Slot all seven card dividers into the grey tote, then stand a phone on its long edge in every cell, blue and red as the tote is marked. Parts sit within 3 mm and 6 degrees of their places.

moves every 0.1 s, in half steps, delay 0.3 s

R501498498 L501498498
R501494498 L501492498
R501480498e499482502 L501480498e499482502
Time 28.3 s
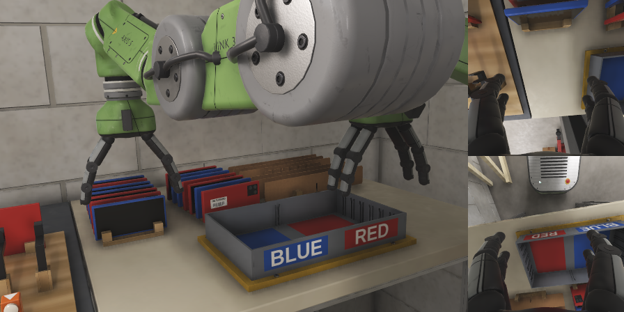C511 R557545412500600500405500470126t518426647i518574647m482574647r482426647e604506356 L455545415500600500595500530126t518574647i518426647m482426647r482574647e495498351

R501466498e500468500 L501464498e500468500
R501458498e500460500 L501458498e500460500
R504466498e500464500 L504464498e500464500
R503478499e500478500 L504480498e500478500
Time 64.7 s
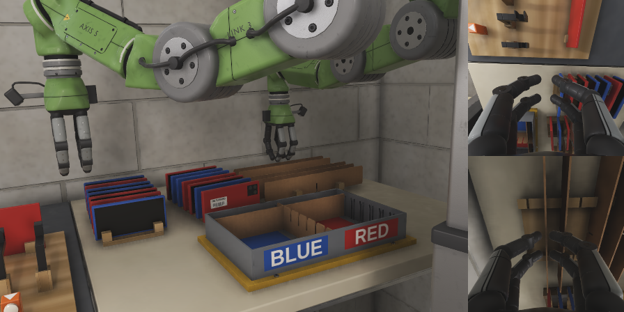C511 R530561542500600500545500411010t518487646i518513646m482513647r482486647e567496475 L429536423500600500456500590016t518516647i518484646m482484646r482516646e490496383

R502510497502502501500
hold
R501500498500500500500
hold
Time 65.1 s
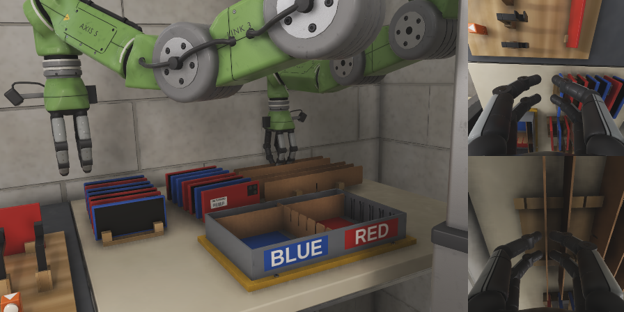C511 R530564542500600500545500411010t518487646i518513646m482513647r482486647e567497475 L428536423500600500456500590016t518516647i518484646m482484646r482516646e490496383

R501498498
Rt500502500i500498500m500497500r500503500
Rt500504500i500496500m500495500r500505500
Rt500504500m500495500r500505500
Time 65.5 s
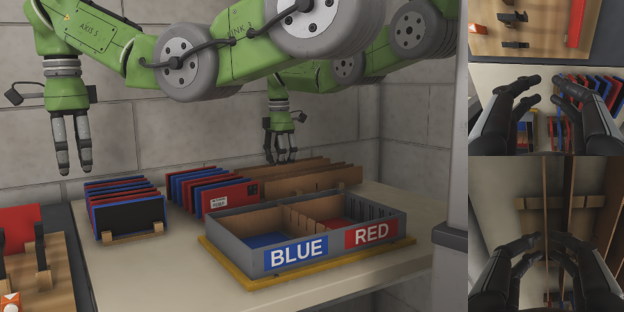C511 R530564542500600500544500410010t518487646i518513646m482513647r482487647e567497475 L428536423500600500456500590016t518516647i518484646m482484646r482516646e490496383

Rt500504500i500496500m500495500r500505500
Rt500504500i500496500m500495500r500505500
Rt500504500i500496500m500499499r500501499
Rt500504499i500494498m500493497r500507497
Rt500511494i500483491m500480490r500519490
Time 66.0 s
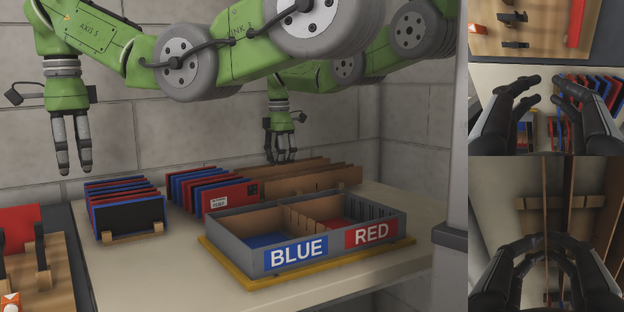C511 R530564542500600500544500410002t518491646i518509646m482508647r482491647e567497475 L429536423500600500456500590016t518516647i518484646m482484646r482516646e490496383

Rt500519489i500472483m500470482r500529483
Rt500521487i500470480m500468479r500531480
Rt500520488i500471482m500469480
Rr500530481
R501496498
R501482498
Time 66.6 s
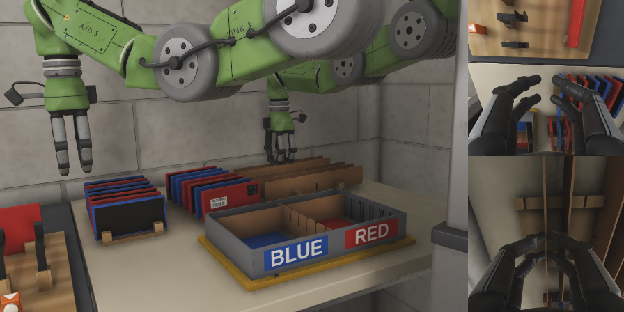C511 R530564542500600500544500410000t518494646i518506646m482506646r482494646e567497475 L428536423500600500456500590016t518516647i518484646m482484646r482516646e490496383

R501462498
R501436498
R502416491
R501420463
R497438429
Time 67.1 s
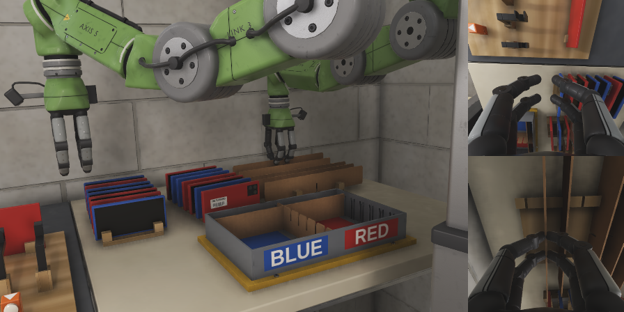C511 R530561542500600500545500410000t518494646i518507646m482506646r482494646e567496474 L428536423500600500456500590016t518516647i518484646m482484646r482516646e490496383

R496466404
R495486392
R494500387
R494500387
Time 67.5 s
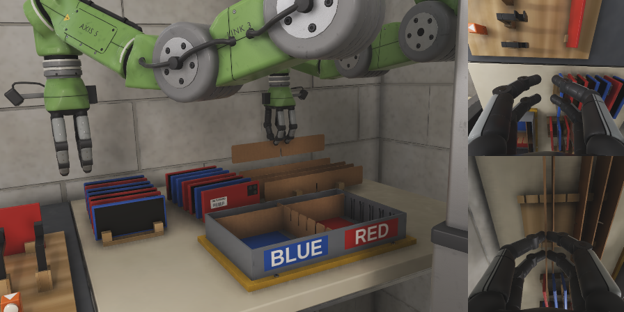C511 R529546535499600501544501410000t518494646i518507646m482506646r482494646e569493469 L428536424500600500456500590016t518516647i518484646m482484646r482516646e490496383

R494502387e531504428 Le499502502
R494502387497502500500
R494502387
R495502385
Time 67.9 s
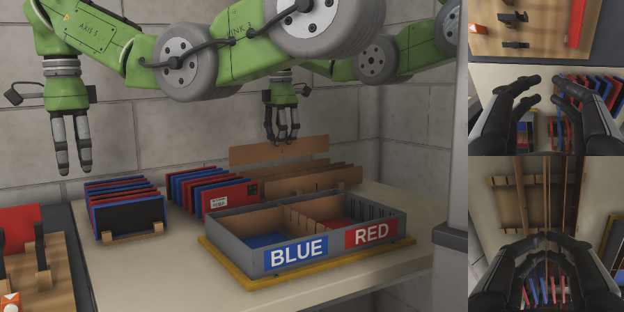C511 R528544510499600501544501410000t518494646i518507646m482506646r482494646e576497448 L428536423500600500456500590016t518516647i518484646m482484646r482516646e490496383

R496500388e534518450
R496500388 Le499496502
R494502387497502498500
R494500387
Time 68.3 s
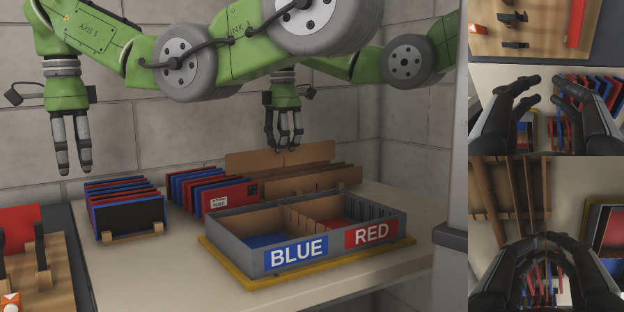C511 R527544486499600501544501410000t518494646i518507646m482506646r482494646e585500435 L428536423500600500456500590016t518516647i518484646m482484646r482516646e490496384

R497504386
R497506389
R497516399
R498524415
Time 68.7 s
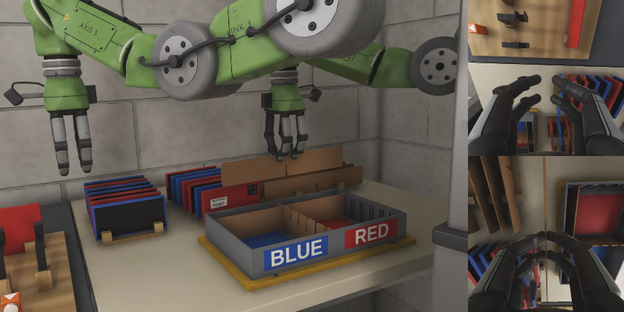C511 R525544463500600501543501410000t518494646i518507646m482506646r482494646e593501428 L428536423500600500456500590016t518516647i518484646m482484646r482516646e490496383

R498526438
R498524460
R500516480
hold
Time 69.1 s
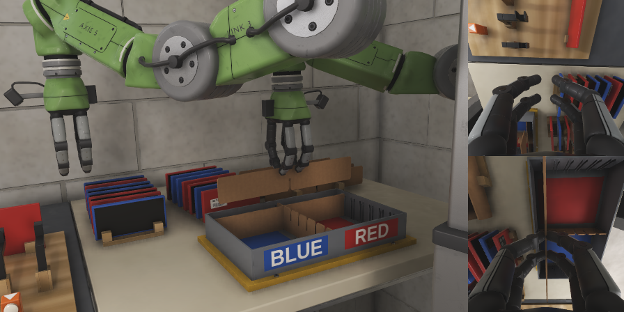C511 R524547444500600501543500410000t518494646i518507646m482506646r482494646e597505427 L428536423500600500456500590016t518516647i518484646m482484646r482516646e490496383

hold
hold
hold
hold
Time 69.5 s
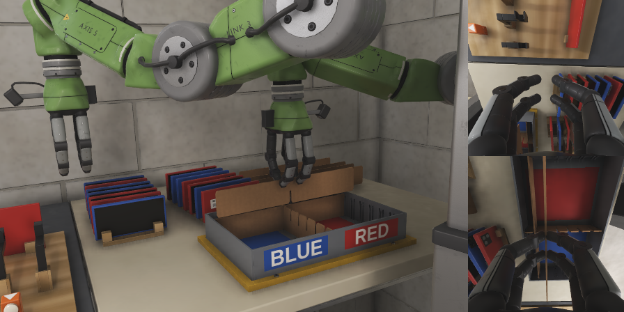C511 R524550440500600500543500410000t518494646i518507646m482506646r482494646e597506428 L428536423500600500456500590016t518516647i518484646m482484646r482516646e490496383

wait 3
R503504500
R503508500499498502500
R503510500
R503512500
R503512500
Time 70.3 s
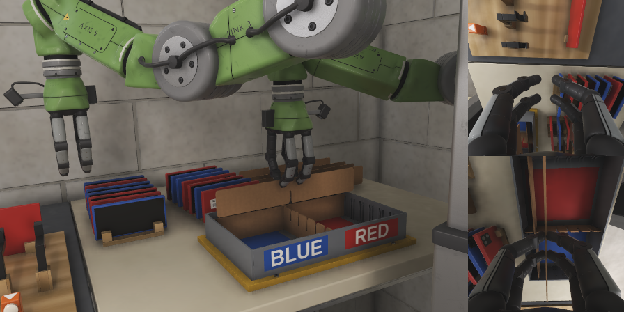C511 R524551440500600500543499410000t518494646i518507646m482506646r482494646e598507427 L428536423500600500456500590016t518516647i518484646m482484646r482516646e490496383

R501512498
R501510498
R501510498503500500500
R501510498
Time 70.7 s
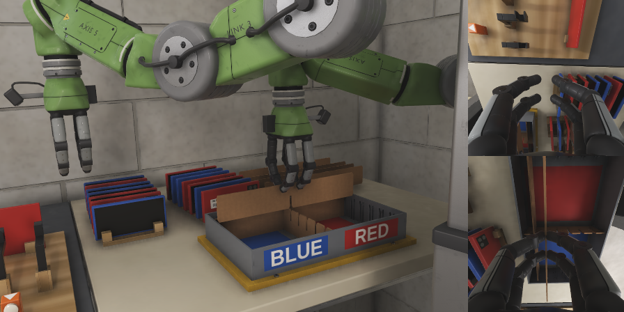C511 R524553441500600499544499410000t518494646i518507646m482506646r482494646e598508427 L428536423500600500456500590016t518516647i518484646m482484646r482516646e490496383

R501512498
R501512498
R503510500500500497500
R503510500
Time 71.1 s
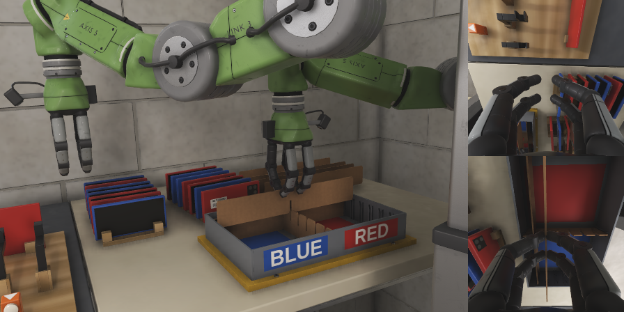C511 R524556440500600500544500410000t518494646i518507646m482506646r482494646e598509427 L428536423500600500456500590016t518516647i518484646m482484646r482516646e490496383

R501512498
R501512498
R503510500
R503510500
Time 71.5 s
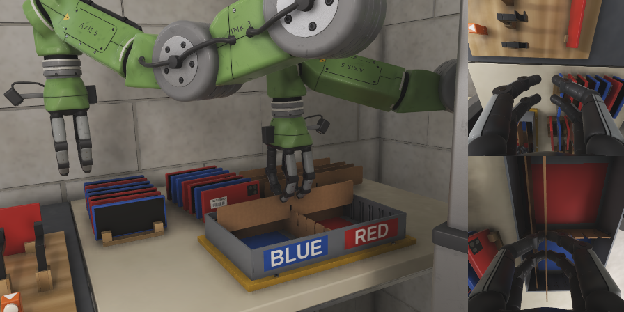C511 R524558440501600500544499410000t518494646i518507646m482506646r482494646e598510427 L428536423500600500456500590016t518516647i518484646m482484646r482516646e490496383

R501510498
R501512498
R501512498
R503510500
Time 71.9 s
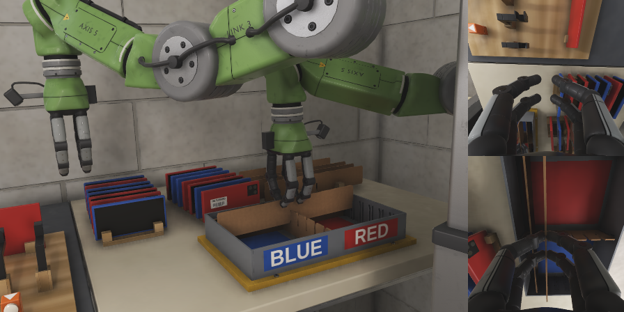C511 R524560440501600500544499410000t518494646i518507646m482506646r482494646e598511427 L428536423500600500456500590016t518516647i518484646m482484646r482516646e490496383

R501510498501498498500
R501510498
R501510498
R501508498
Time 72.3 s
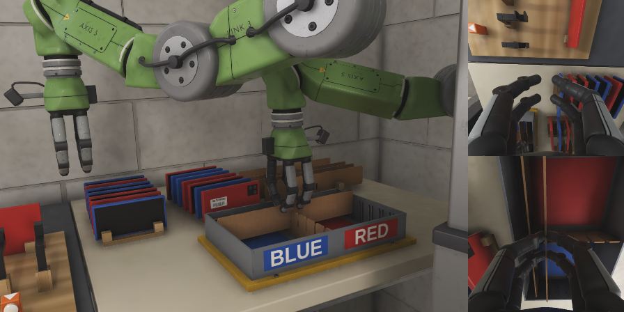C511 R524563440501600500544499410000t518494646i518507646m482506646r482494646e598512427 L428536423500600500456500590016t518516647i518484646m482484646r482516646e490496383

hold
R503502500
hold
hold
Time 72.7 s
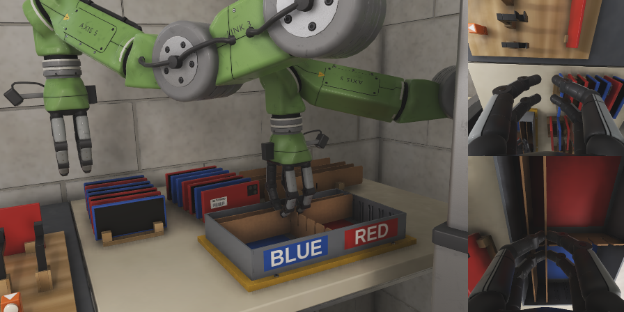C511 R524565440502600500544499410000t518494646i518507646m482506646r482494646e598513427 L428536423500600500456500590016t518516647i518484646m482484646r482516646e490496383

Rt500511494i500483491m500482491r500518491
Rt500501499i500498499m500498499r500502499
Rt500499500i500501500m500501500r500499500
Rt500499500i500501500m500501500r500499500
Rt500499500i500501500m500501500r500499500
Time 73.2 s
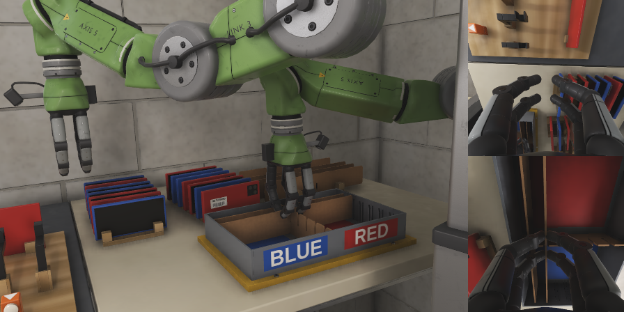C511 R524566440502600500544499410000t518492646i518508646m482507647r482492646e598513427 L428536423500600500456500590016t518516647i518484646m482484646r482516646e490496383

Rt500498500i500502500m500502500r500498500
Rt500497499i500503499m500503499r500497499
Rr500497499
Rt500499500i500501500r500497500
Rm500501500r500497500
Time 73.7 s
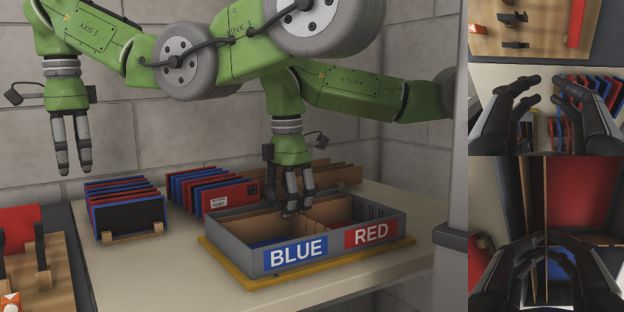C511 R524566440502600500544499410004t518490646i518510646m482509647r482491646e598513427 L428536423500600500456500590016t518516647i518484646m482484646r482516646e490496383

R501496498r500497501
R501490498r500497501
R501482498
R503470500t500499500i500501500m500501500
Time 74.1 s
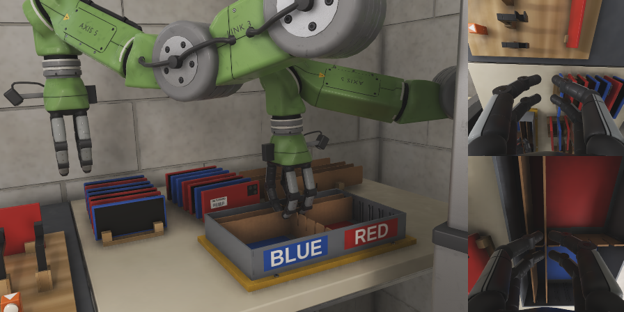C511 R524566440502600500544499410007t518489646i518512646m482511646r482490645e598513427 L428536423500600500456500590016t518516647i518484646m482484646r482516646e490496383

R503462512m500502501
R505462542
R511472574t500499501
R513486598502500501500i500501500
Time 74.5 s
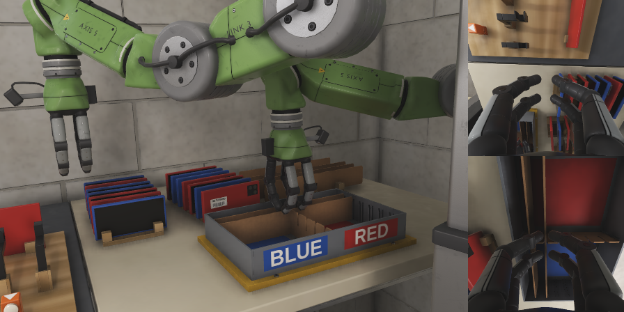C511 R524562440502600501544499410007t518489646i518512646m482512646r482487646e598511428 L428536423500600500456500590016t518516647i518484646m482484646r482516646e490496383

R514496609
R515498615
R515498615
R515498615502500501500
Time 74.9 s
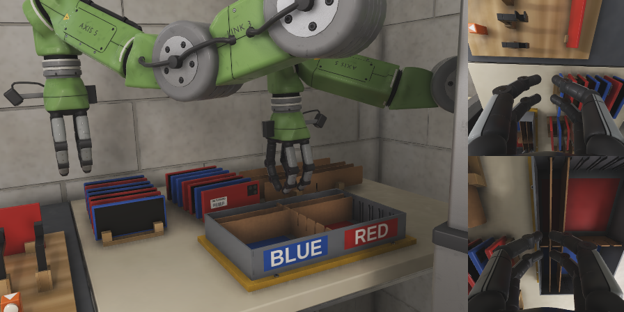C511 R526556457501600500544500410010t518487647i518513646m482513647r482487646e594508428 L428536423500600500456500590016t518516647i518484646m482484646r482516646e490496383

R515498615
R516498616
R515500615
R515500615
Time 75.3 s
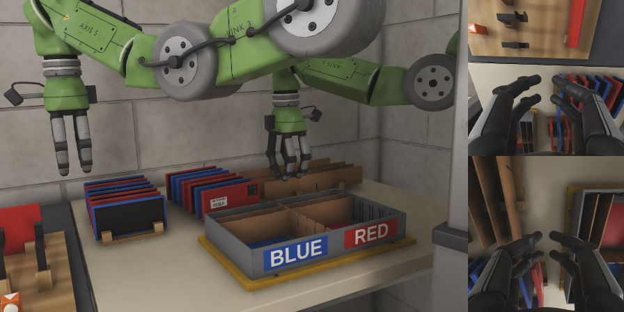C511 R528556481501600500544499410010t518487647i518513646m482513647r482487646e585507435 L428536423500600500456500590016t518516647i518484646m482484646r482516646e490496383

R515498615
R513500617503500502500
R513502611
R513506601
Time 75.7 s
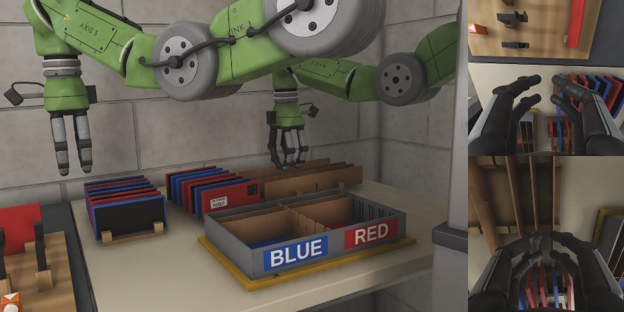C511 R531556505501600499544499410010t518487647i518513646m482513647r482487646e577505448 L428536423500600500456500590016t518516647i518484646m482484646r482516646e490496383

R511508584
R508508562
R505504536
R503500515
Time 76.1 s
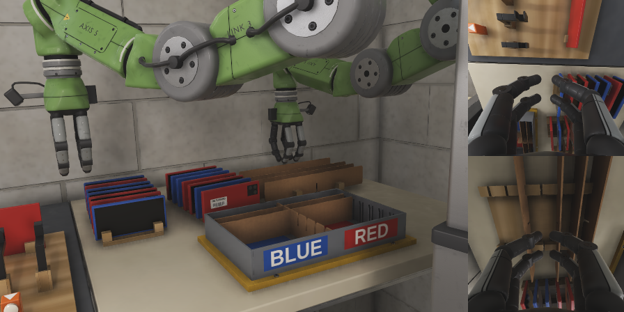C511 R533557528500600499544499410010t518487647i518513646m482513647r482487646e572501463 L428536423500600500456500590016t518516647i518484646m482484646r482516646e490496383

hold
R500498497
hold
hold
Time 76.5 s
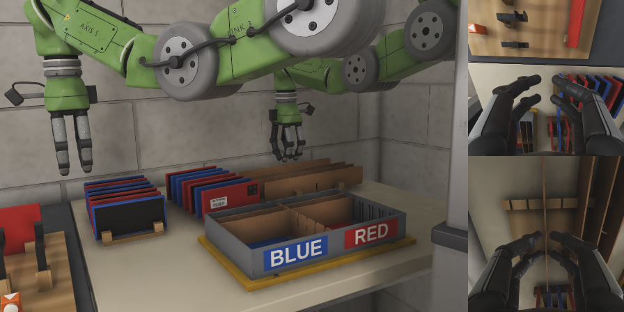C511 R534558535500600500544500410010t518487647i518513646m482513647r482487646e572500467 L429536423500600500456500590016t518516647i518484646m482484646r482516646e490496383

hold
hold
R501512498
R500524497497500500500
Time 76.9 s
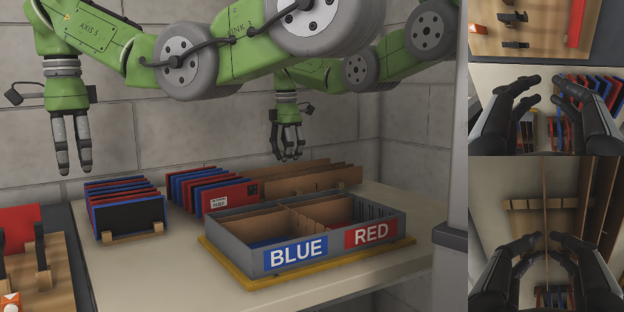C511 R534558535500600501544501410010t518487647i518513646m482513647r482487646e571501467 L428536423500600500456500590016t518516647i518484646m482484646r482516646e490496383

R500526497
R501522498
R502514501
R501508498
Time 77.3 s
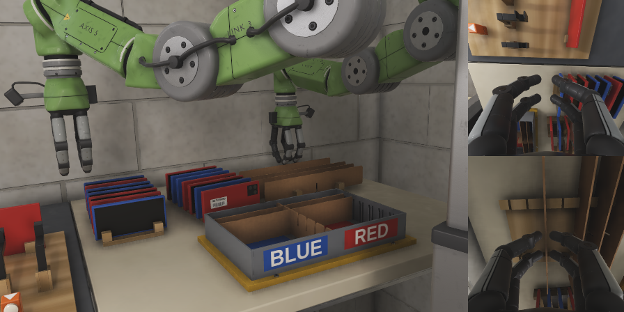C511 R534561535500600500544500410010t518487647i518513646m482513647r482487646e571501467 L429536423500600500456500590016t518516647i518484646m482484646r482516646e490496383

R501502498
hold
hold
Rt500503500i500498501m500497500r500502501
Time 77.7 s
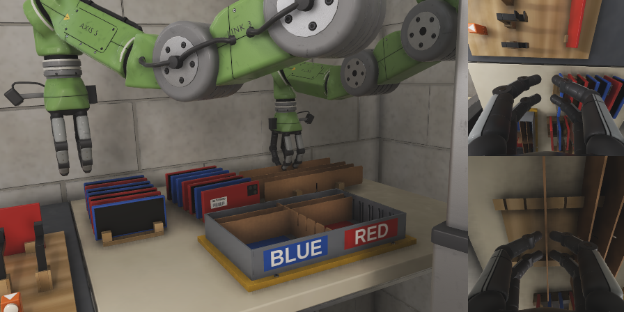C511 R534564535500600499544499410010t518487647i518513646m482513647r482487646e571502467 L428536423500600500456500590016t518516647i518484646m482484646r482516646e490496383

Rt500506500i500496501m500495500r500504501
Ri500496500m500495500
Rt500506500i500494500m500495500r500506500
Rt500502500i500494500m500494500r500506500
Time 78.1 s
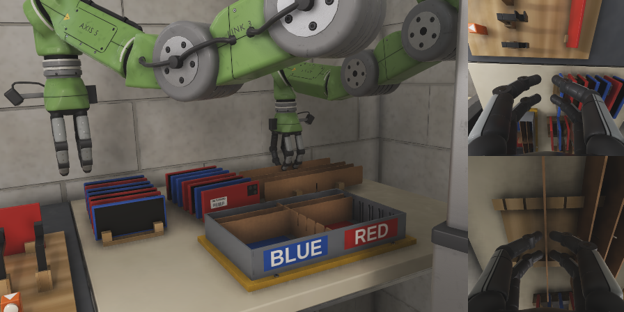C511 R534565535500600499544499410008t518489647i518513647m482512647r482487647e571502467 L428536423500600500456500590016t518516647i518484646m482484646r482516646e490496383

Rt500502499i500498499m500498499r500502499
R501498498t500510495i500487493m500486493r500512493
R501484498t500519490i500476486m500476486r500524486
R501464498t500523486i500470481m500469480r500530481
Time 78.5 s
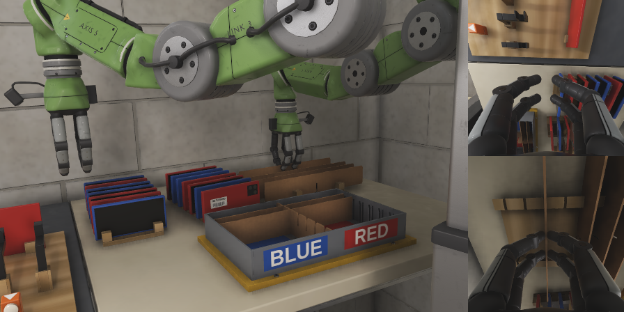C511 R534565535500600499544500410000t518492648i518508648m482508648r482492648e571502467 L428536423500600500456500590016t518516647i518484646m482484646r482516646e490496383

R501436498
R501416493
R500420464t500521488i500470481
R497438432
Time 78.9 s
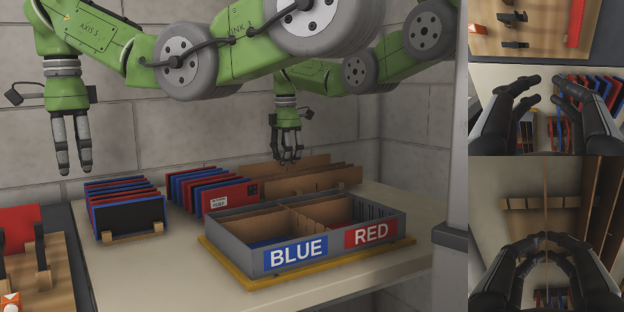C511 R534558535500600500544500410000t518495646i518507646m482507646r482494646e571500467 L428536424500600500456500590016t518516647i518484646m482484646r482516646e490496383

R495466405
R494486394
R496498388
R494500387
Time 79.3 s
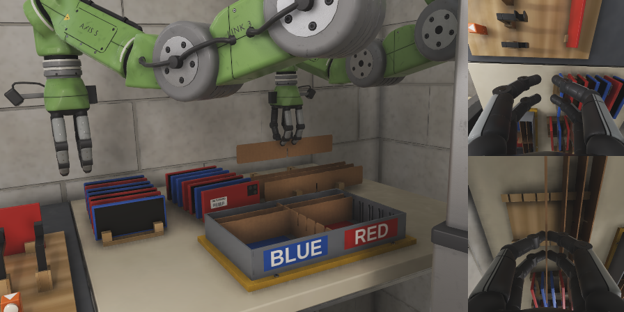C511 R533545526499600500544501410000t518495646i518507646m482507646r482494646e573497462 L429536423500600500456500590016t518516647i518484646m482484646r482516646e490496383

R493502388
R494502390
R494500390498502499500e538500441 Le499502502
R494500387
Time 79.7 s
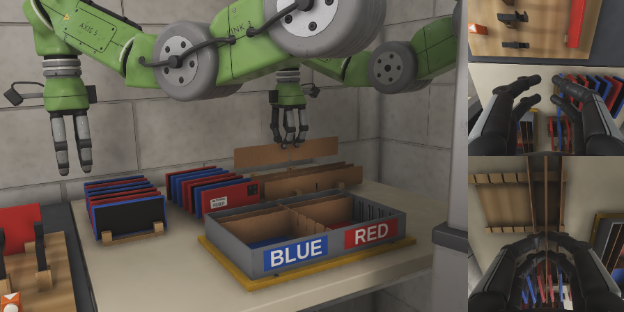C511 R531544500500600501544501410000t518495646i518507646m482507646r482494646e580501443 L428536423500600500456500590016t518516647i518484646m482484646r482516646e490496383

R494500387
R496502388
R494502390
R494502390
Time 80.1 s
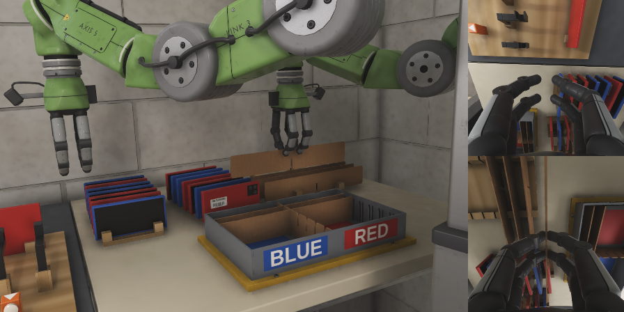C511 R530544480500600501543501410000t518495646i518507646m482507646r482494646e587501433 L428536423500600500456500590016t518516647i518484646m482484646r482516646e490496383

R494504387
R494506390
R496514401497502500500
R498524415
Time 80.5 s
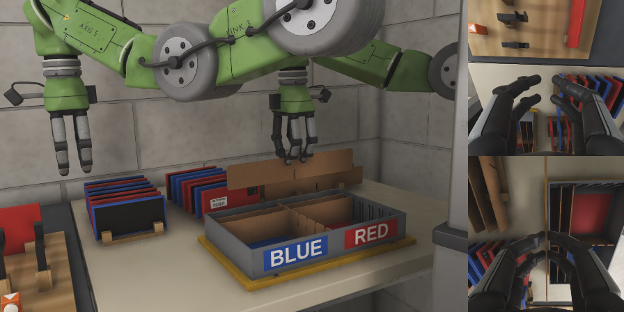C511 R529544457500600501543501410000t518495646i518507646m482507646r482494646e595503427 L428536423500600500456500590016t518516647i518484646m482484646r482516646e490496383

R499528439
R499524462
R500514480
hold
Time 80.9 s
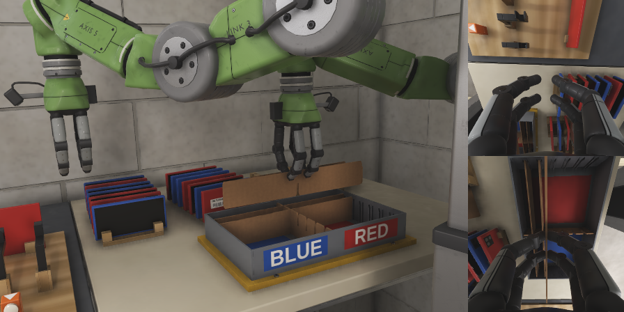C511 R528548437500600501543501410000t518495646i518507646m482507646r482494646e601507427 L428536423500600500456500590016t518516647i518484646m482484646r482516646e490496384

hold
hold
hold
hold
Rr500528483
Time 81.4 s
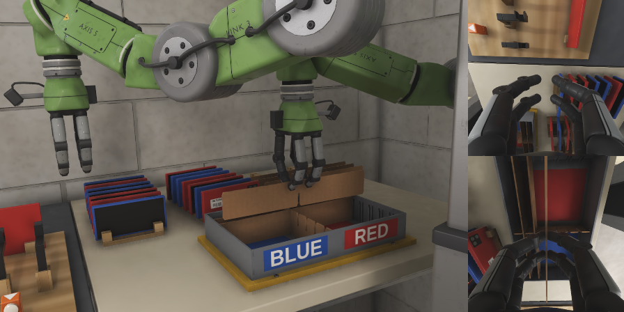C511 R527550434500600500543500410000t518495646i518507646m482507646r482494646e601509428 L428536423500600500456500590016t518516647i518484646m482484646r482516646e490496383

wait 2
R501502498498498499500
R500506500498496499500
R500510500498496499500
R500510500
R501510498498498499500
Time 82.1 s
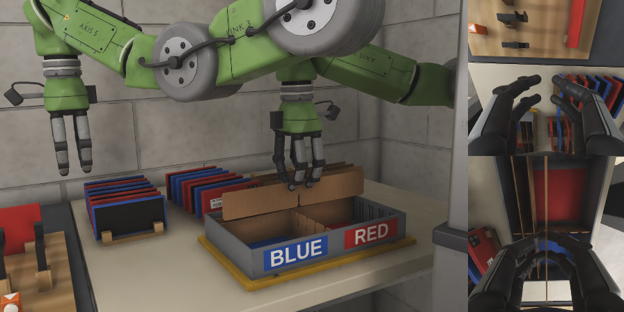C511 R527551434501600499543499410000t518495646i518507646m482507646r482494646e601509428 L428536423500600500456500590016t518516647i518484646m482484646r482516646e490496383

R501512498
R503512500
R503510500
R503510500
